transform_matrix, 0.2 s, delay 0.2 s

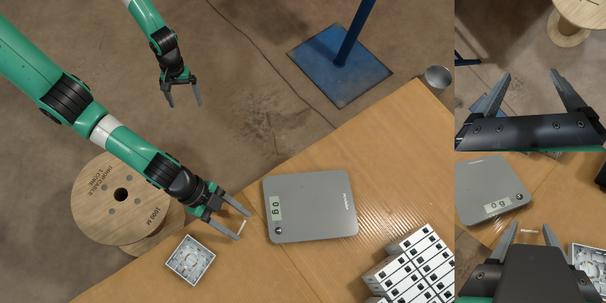R 572 -297 782, 76 -8 -65, -10 -99 0, 51. L 266 33 603, 24 -19 -95, -93 -33 -17, 80. Base. Camera 603 -449 1706, -13 32 -94, 93 37 0
right matrix: 0.643 -0.105 0.759 0.572 -0.067 -0.994 -0.081 -0.297 0.763 0.001 -0.647 0.782; gripper: 0.051
left matrix: 0.284 -0.928 0.243 0.266 -0.924 -0.332 -0.191 0.033 0.258 -0.170 -0.951 0.603; gripper: 0.080
base: 0.000 0.000 0.000

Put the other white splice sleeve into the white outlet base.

right matrix: 0.645 -0.082 0.760 0.574 -0.052 -0.997 -0.064 -0.298 0.763 0.001 -0.647 0.766
left matrix: 0.284 -0.928 0.243 0.266 -0.924 -0.332 -0.191 0.032 0.258 -0.170 -0.951 0.603
